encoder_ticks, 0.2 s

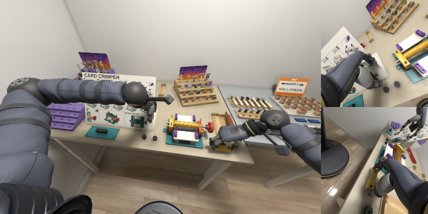R joints 49 56 -48 107 101 -79 -55, 443 -200 42, 0 0 -100, -11 99 0, 66, tips 15 5 124, 24 86 125, 6 87 125, -9 40 58, -21 40 53. L joints 98 49 -92 130 60 -87 88, 474 152 140, 0 -2 -100, -99 -10 0, 56, tips 15 -11 125, 24 -82 126, 7 -81 125, -10 -40 66, -21 -39 60. Torso joints 651. Base. Camera 132 21 520, 72 18 -67, 25 -97 0
2604,2685,1496,3270,3193,1144,1426,66,15,5,124,24,86,125,6,87,125,-9,40,58,-21,40,53,3159,2609,1007,3528,2728,1058,3049,56,15,-11,125,24,-82,126,7,-81,125,-10,-40,66,-21,-39,60,651,0,0,2048

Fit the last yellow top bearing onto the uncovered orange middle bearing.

2652,2688,1507,3281,3224,1109,1462,51,17,30,122,23,72,124,5,76,124,-10,41,57,-21,41,52,3165,2747,998,3582,2730,1097,2974,37,15,-21,125,24,-72,126,7,-72,125,-10,-40,66,-21,-39,60,654,0,0,2048
